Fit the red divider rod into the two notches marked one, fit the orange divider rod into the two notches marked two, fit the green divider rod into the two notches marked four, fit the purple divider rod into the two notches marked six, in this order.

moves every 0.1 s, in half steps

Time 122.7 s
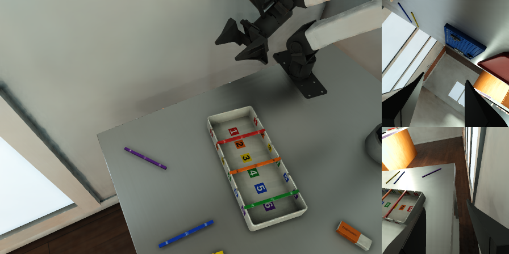C555 R516618395425536444440499580075 L567618237410544494529548417075

R500500500500500500496
R499502494506494499500
R499504484516486499495
R496506470530474498500
R495508456543464499496
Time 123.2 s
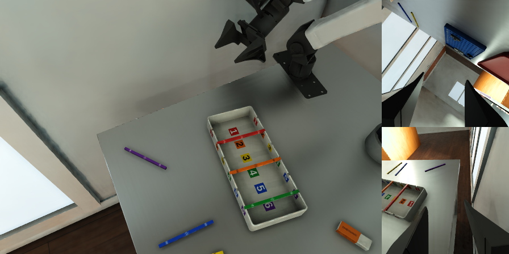C555 R516618391432544441431490572063 L567618237410544494529548417075

R497510449551456501500
R503514446556450504495
R507516447557446506500
R510516449555444509496
R512516450555444511500
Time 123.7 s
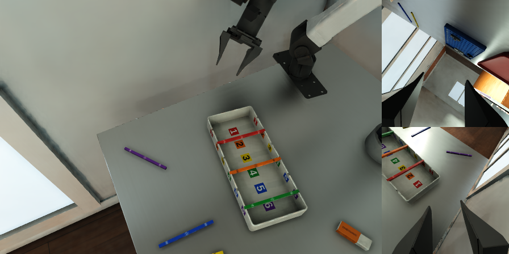C555 R516621379454567442411463529054 L567618237410544494529548417075

R515518454554442513496
R515518456552440515500
R516518458550440516496
R514518460549442518500
R515520464549442520495
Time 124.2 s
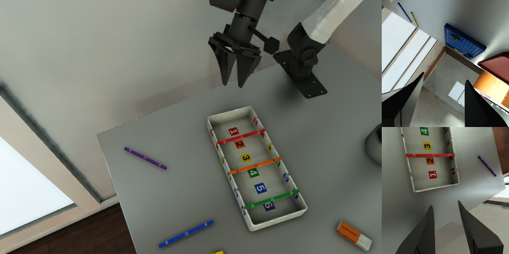C555 R519625368468583455418452469041 L567618237410544494529548417075

R515520466547440521500
R514520468546440523496
R511518465544438525500
R509514463543438528496
R506512460541438528500
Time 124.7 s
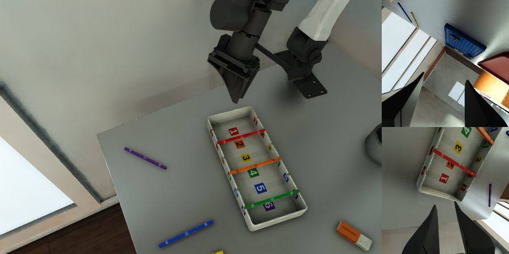C555 R522629360469591471455459421033 L567618237410544494529548417075

R506512460541440530496
R505512458541440530500
R507508456539440531495
R509506455537440531500
R511504455535442531500
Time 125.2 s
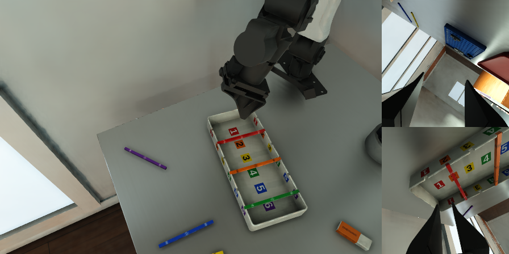C555 R524631350458589483506483402024 L567618237410544494529548417075

R510502459531452528500
R509502467523464522500
R506502478514476516500
R502500489
hold
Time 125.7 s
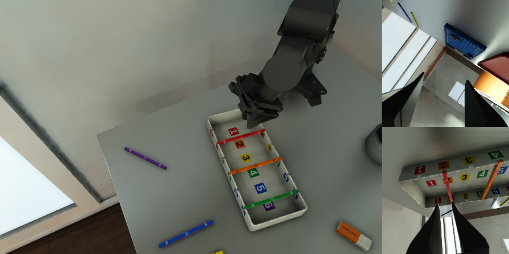C555 R526632345451586484529499404024 L567618237410544494529548417075

hold
R490510492499500496500
R483524485498500492500
R481538479498498490500
R486546483498498492500
R491544488
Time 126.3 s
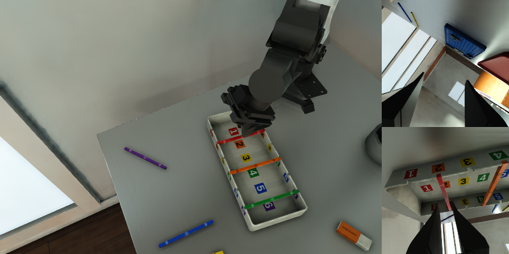C555 R524638342455588483529497404024 L567618237410544494529548417075

R497540495
R498526498
hold
R500504500
R502502500500498498476
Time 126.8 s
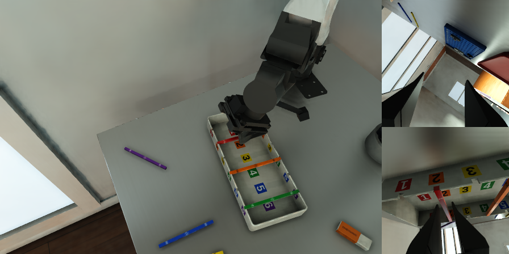C555 R523643342456588483528496404024 L567618237410544494529548417075

hold
hold
hold
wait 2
R500486500
R499472504
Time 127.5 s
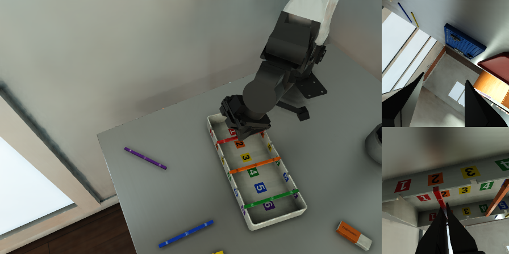C555 R523642342456588483529496404005 L567618237410544494529548417075

R495472524
R493484542502500498500
R489498545
R489506535500500500500
R492510522498498500500
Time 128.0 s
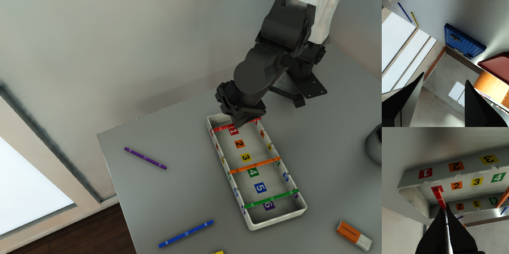C555 R521639349457589484528496404005 L567618237410544494529548417075

R496508511
R498506502
hold
hold
hold
R497500503498498502500
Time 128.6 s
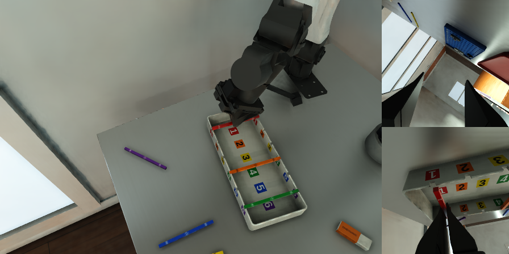C555 R521641350457589483528496404005 L567618237410544494529548417075

R495500507501498506500
R495504505
R497508503500500502500
R498512500
R500512500
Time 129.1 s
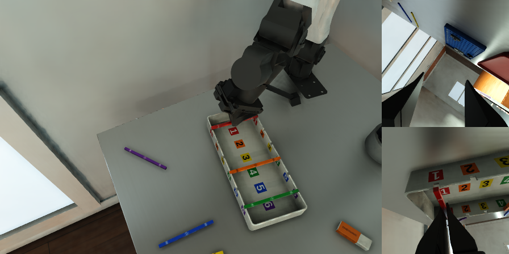C555 R520642351455588483529496404005 L567618237410544494529548417075

R500510502
hold
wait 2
R498504500
R500504500502500500519
R500504500
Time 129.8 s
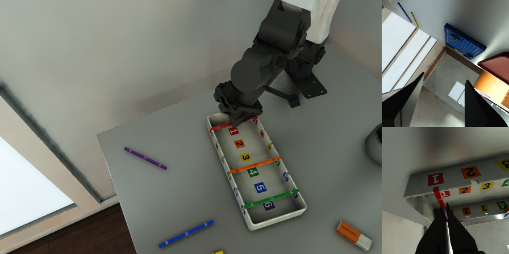C555 R520643351455588483529496404005 L567618237410544494529548417075

hold
R498502500500500502500
R498498500
R500480502500500500500
R505460497
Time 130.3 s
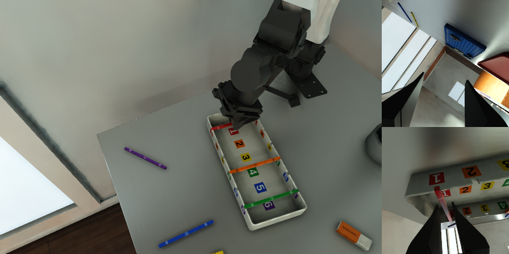C555 R520641351456588483529497404024 L567618237410544494529548417075

R512450479500500498500
R518456459
R525474435502502500500
R534490417
R537498406
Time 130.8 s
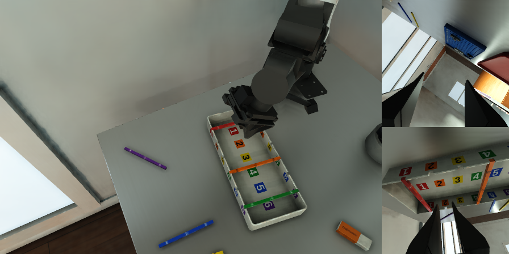C555 R526634338456588484529497404024 L567618237410544494529548417075

R537502406502502500500
R530504420
R522504442
R512502469
hold
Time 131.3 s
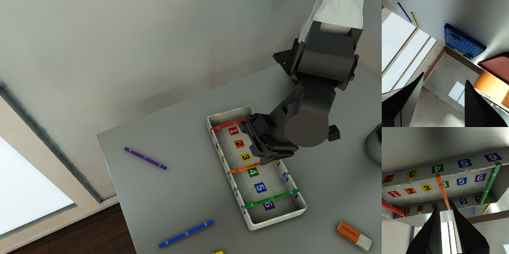C555 R531635323456588484529497404024 L567618237410544494529548417075

hold
hold
R492516500500500500500
R485534497498500498500
R485544497
R487542497
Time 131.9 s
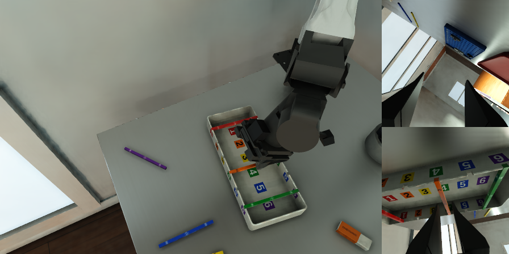C555 R529640323457589483528496404024 L567618237410544494529548417075

R493528497
hold
hold
R500502500500498500476
hold
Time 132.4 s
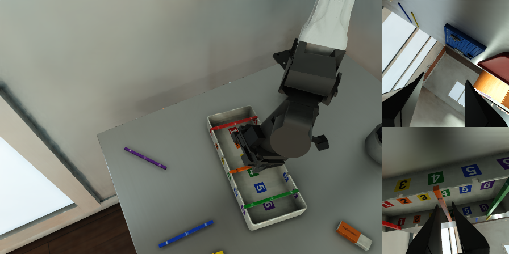C555 R528643323457588483528496404017 L567618237410544494529548417075

hold
hold
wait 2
R500484502
R497468507
R489466527
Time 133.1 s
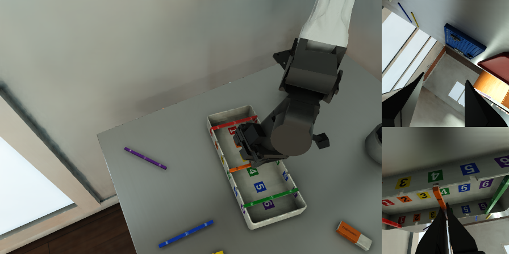C555 R528640323457588483529496404005 L567618237410544494529548417075

R481478553
R477492572502500502500
R477500576
R483506563
R487510544500498502500
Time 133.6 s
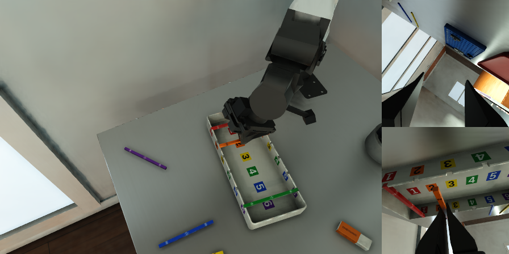C555 R523638338456588484528497404005 L567618237410544494529548417075

R493512524500498500500
R496512511
hold
R500502500498498500500
hold
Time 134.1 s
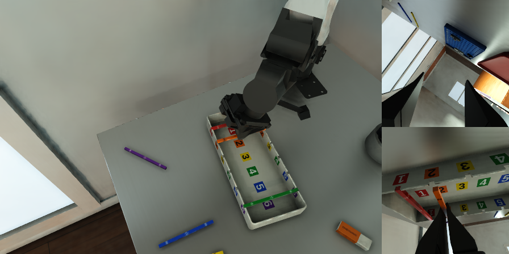C555 R523641341456588484529497404005 L567618237410544494529548417075

hold
R498500502496498501500
R499502504
R499506504
R500510502
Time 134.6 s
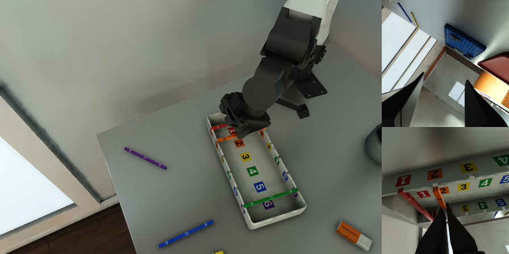C555 R523641342456588483529496404005 L567618237410544494529548417075

R500510500
R498510500
hold
R500504500
hold
hold
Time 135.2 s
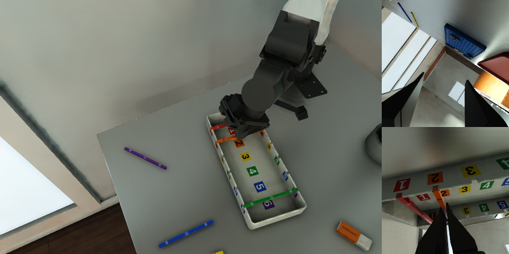C555 R522643342456588482529496404005 L567618237410544494529548417075

R500504500502500500500
R500506500502500500519
hold
hold
R498502500
R498498500
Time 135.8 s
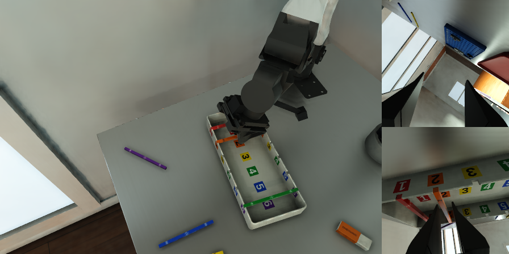C555 R523643342456588483529496404024 L567618237410544494529548417075

R500480500
R503462497
R510452481
R516458462502502500500
R523472434
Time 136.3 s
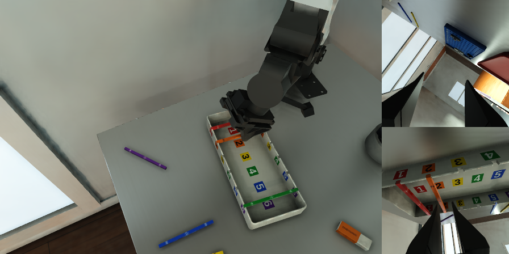C555 R524636339456588483529496404024 L567618237410544494529548417075

R527488415
R532496401
R534498401502502500500
R534502401
R533504405
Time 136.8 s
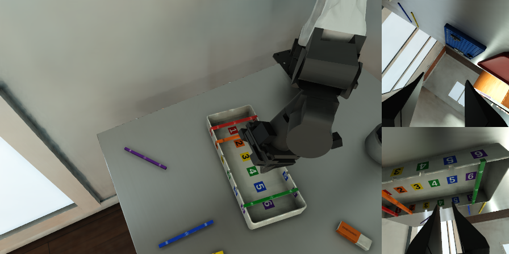C555 R531634316456588484529497404024 L567618237410544494529548417075

R529506424
R521504446
R512502471
R506502489
R502502498
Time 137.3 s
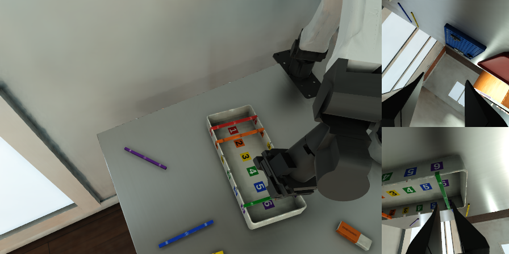C555 R535635305456589484529497404024 L567618237410544494529548417075

hold
R498502500
R494518499500500500500
R491532496498500498500
R491542496
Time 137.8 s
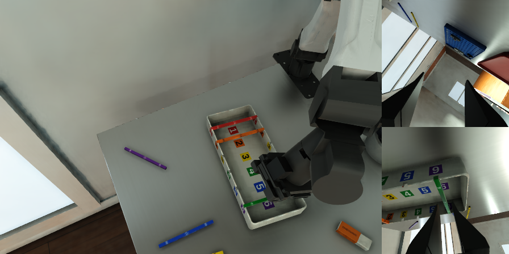C555 R534639304457589484528496404024 L567618237410544494529548417075

R493540497
R498528498
R500514498
hold
R500504500500498500476
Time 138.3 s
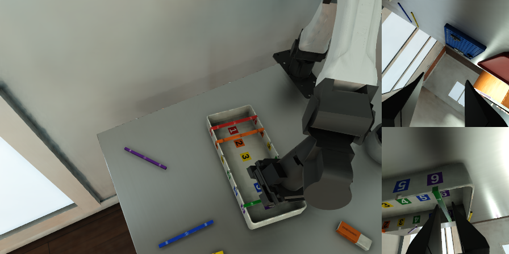C555 R534643304457589483528496404020 L567618237410544494529548417075

hold
hold
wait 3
R498484500
R497468507
R490468529
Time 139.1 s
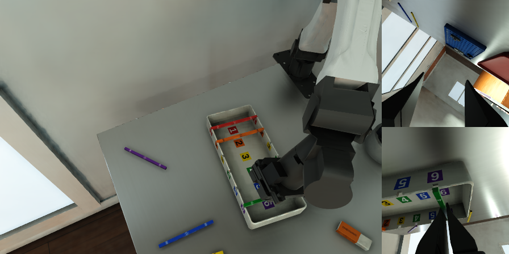C555 R534641304457589483529496404005 L567618237410544494529548417075

R483480553500500500500
R476494570500500502500
R477500572500500502500
R480506561500500502500
R485508546
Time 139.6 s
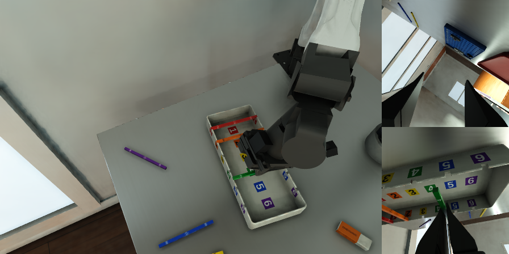C555 R529639318456588484528497404005 L567618237410544494529548417075

R492510528
R499510515
R501506506498498498500
hold
hold
